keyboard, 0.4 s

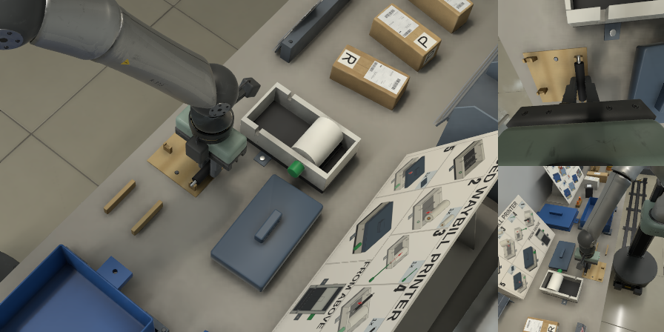R -4 1224 683, 0 100 0, 79 0 -62, 15. Base. Camera 1245, 4 87 49, 100 -5 0

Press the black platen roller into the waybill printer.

> a1 r10 x15
